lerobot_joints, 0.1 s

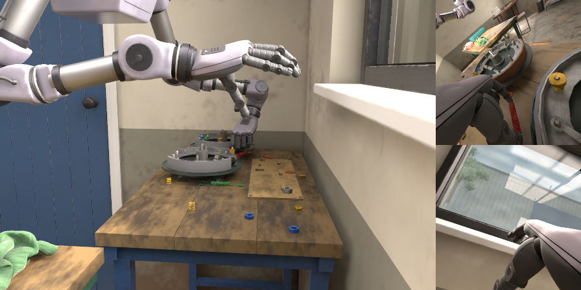R joints -37 8 140 6 -20 19, 381 -256 310, 70 26 -67, 71 -17 68, 96, tips 15 -12 123, 26 105 124, 5 106 125, -16 106 122, -40 102 103. L joints -1 39 80 67 -100 -121, 295 472 42, 1 7 -100, 43 90 7, 38, tips 13 -5 124, 23 -74 126, 5 -43 68, -11 -40 61, -27 -38 55. Torso joints 617. Base. Camera 373 -973 346, -11 98 -19, 99 11 0
{"right_j1.pos": -37.2, "right_j2.pos": 8.3, "right_j3.pos": 140.4, "right_j4.pos": 5.8, "right_j5.pos": -19.8, "right_j6.pos": 18.9, "right_grip.pos": 100, "right_thumb_x.pos": 15.0, "right_thumb_y.pos": -12.1, "right_thumb_z.pos": 123.1, "right_index_x.pos": 25.9, "right_index_y.pos": 105.4, "right_index_z.pos": 124.4, "right_middle_x.pos": 5.0, "right_middle_y.pos": 106.3, "right_middle_z.pos": 125.3, "right_ring_x.pos": -16.1, "right_ring_y.pos": 106.2, "right_ring_z.pos": 121.7, "right_little_x.pos": -39.7, "right_little_y.pos": 102.0, "right_little_z.pos": 103.2, "left_j1.pos": -1.2, "left_j2.pos": 38.7, "left_j3.pos": 79.7, "left_j4.pos": 66.7, "left_j5.pos": -99.6, "left_j6.pos": -121.4, "left_grip.pos": 40, "left_thumb_x.pos": 13.1, "left_thumb_y.pos": -5.1, "left_thumb_z.pos": 124.1, "left_index_x.pos": 22.9, "left_index_y.pos": -73.7, "left_index_z.pos": 125.6, "left_middle_x.pos": 5.0, "left_middle_y.pos": -43.5, "left_middle_z.pos": 68.4, "left_ring_x.pos": -11.4, "left_ring_y.pos": -40.0, "left_ring_z.pos": 60.6, "left_little_x.pos": -27.2, "left_little_y.pos": -37.8, "left_little_z.pos": 55.3, "t1.pos": 617.4, "forward.pos": 0.0, "left.pos": 0.0, "turn_left.pos": 0.0}

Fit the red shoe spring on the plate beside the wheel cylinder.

{"right_j1.pos": -37.2, "right_j2.pos": 8.3, "right_j3.pos": 140.3, "right_j4.pos": 5.7, "right_j5.pos": -19.8, "right_j6.pos": 19.0, "right_grip.pos": 100, "right_thumb_x.pos": 15.0, "right_thumb_y.pos": -12.0, "right_thumb_z.pos": 123.1, "right_index_x.pos": 25.9, "right_index_y.pos": 105.4, "right_index_z.pos": 124.4, "right_middle_x.pos": 5.0, "right_middle_y.pos": 106.3, "right_middle_z.pos": 125.3, "right_ring_x.pos": -16.1, "right_ring_y.pos": 106.2, "right_ring_z.pos": 121.8, "right_little_x.pos": -39.7, "right_little_y.pos": 102.0, "right_little_z.pos": 103.2, "left_j1.pos": -12.0, "left_j2.pos": 45.2, "left_j3.pos": 101.4, "left_j4.pos": 65.4, "left_j5.pos": -93.5, "left_j6.pos": -102.0, "left_grip.pos": 25, "left_thumb_x.pos": 17.0, "left_thumb_y.pos": -24.1, "left_thumb_z.pos": 123.1, "left_index_x.pos": 20.9, "left_index_y.pos": -55.1, "left_index_z.pos": 120.8, "left_middle_x.pos": 5.0, "left_middle_y.pos": -43.5, "left_middle_z.pos": 65.4, "left_ring_x.pos": -11.4, "left_ring_y.pos": -41.0, "left_ring_z.pos": 57.6, "left_little_x.pos": -27.2, "left_little_y.pos": -38.8, "left_little_z.pos": 53.3, "t1.pos": 617.6, "forward.pos": 0.0, "left.pos": 0.2, "turn_left.pos": 0.0}
